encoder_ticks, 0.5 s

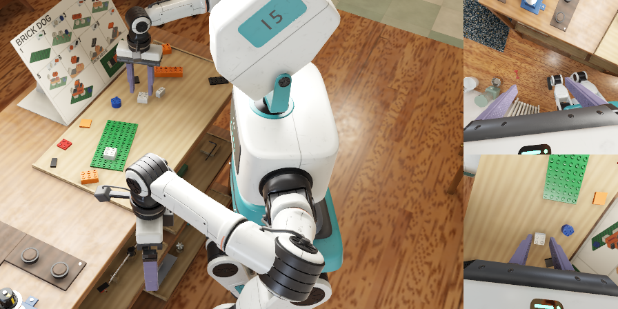R joints 106 86 -112 106 90 -84 -59, 381 -465 62, 1 0 -100, 98 -19 0, 46. L joints -14 127 36 119 -50 87 -136, 337 283 269, 0 0 -100, 0 -100 0, 128. Torso joints 321. Base. Camera 300 973 1338, -10 -67 -74, -99 8 7
3257,3023,779,3253,3069,1090,1378,46,1892,3489,2457,3406,1475,3037,506,128,321,0,0,2048

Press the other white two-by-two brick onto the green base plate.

3255,3030,781,3244,3069,1085,1356,46,1892,3490,2457,3406,1475,3037,506,128,321,0,0,2048
